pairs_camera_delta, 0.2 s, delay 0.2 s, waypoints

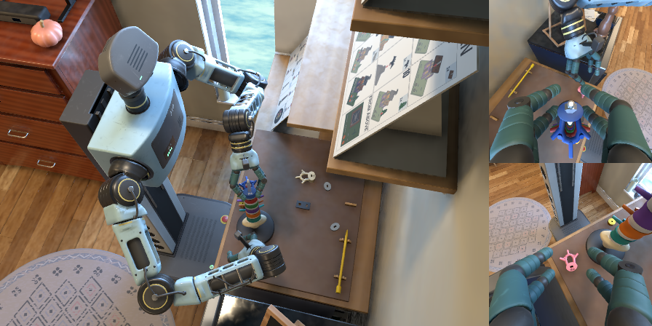R -9 271 1373, -36 6 93, 69 -65 31, 49, tips 19 -33 131, 19 32 131, -19 32 131, -19 -33 131. L 16 88 1311, 17 94 29, -98 18 -2, 27, tips 19 22 131, 19 -22 131, -19 -24 132, -19 24 132. Base. Camera 2257, -8 -50 -87

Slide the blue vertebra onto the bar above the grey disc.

R: position x=+0 y=+0 z=+0 grip=+1 index index_x=+0 index_y=+0 index_z=+0 middle middle_x=+0 middle_y=+0 middle_z=+0 ring ring_x=+0 ring_y=+0 ring_z=-1 | L: position x=+0 y=+1 z=+1 rotation rx=+0.0 ry=+0.3 rz=+0.4 grip=+13 thumb thumb_x=+0 thumb_y=+10 thumb_z=+0 index index_x=+0 index_y=-10 index_z=+0 middle middle_x=+0 middle_y=+30 middle_z=-15 ring ring_x=+0 ring_y=-30 ring_z=-15 | base forward=+0 left=+0 turn_left=+0.0
